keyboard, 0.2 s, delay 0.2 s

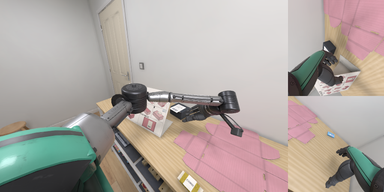R 574 302 -171, 0 100 0, 70 0 71, 96, tips 15 -12 123, 21 106 124, 4 106 125, -13 107 122, -28 104 102. L 213 350 414, -72 61 33, -64 -40 -65, 52, tips 15 -14 125, 21 -80 126, 4 -81 125, -12 -81 122, -27 -83 109. Base. Head 45 22. Camera 521, -3 43 90, 100 6 0

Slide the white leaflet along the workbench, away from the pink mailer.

L> a19 f5 w23 i1 e1 j3
